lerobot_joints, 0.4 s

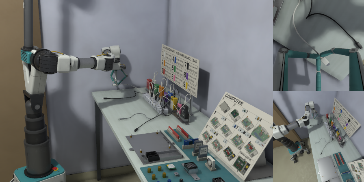R joints 87 2 -85 65 76 -91 -102, 705 73 47, 7 -3 -100, -96 27 -8, 2, tips 0 -1 167, 10 6 167, -8 4 166. Torso joints 292. Base. Camera -624 -1906 796, 58 76 -31, 80 -60 1
{"j1.pos": 87.3, "j2.pos": 2.3, "j3.pos": -84.9, "j4.pos": 65.2, "j5.pos": 76.3, "j6.pos": -91.0, "j7.pos": -101.7, "grip.pos": 1, "thumb_x.pos": 0.0, "thumb_y.pos": -1.4, "thumb_z.pos": 166.6, "index_x.pos": 9.8, "index_y.pos": 6.4, "index_z.pos": 167.5, "middle_x.pos": -7.7, "middle_y.pos": 4.1, "middle_z.pos": 166.0, "t1.pos": 292.0, "forward.pos": 0.0, "left.pos": 0.0, "turn_left.pos": 0.0}

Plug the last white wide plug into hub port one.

{"j1.pos": 91.4, "j2.pos": 10.3, "j3.pos": -92.0, "j4.pos": 81.4, "j5.pos": 63.9, "j6.pos": -90.3, "j7.pos": -95.6, "grip.pos": 0, "thumb_x.pos": 0.0, "thumb_y.pos": 0.8, "thumb_z.pos": 165.4, "index_x.pos": 5.6, "index_y.pos": 3.4, "index_z.pos": 165.2, "middle_x.pos": -5.5, "middle_y.pos": 3.1, "middle_z.pos": 164.9, "t1.pos": 291.2, "forward.pos": 0.0, "left.pos": 0.1, "turn_left.pos": 0.0}
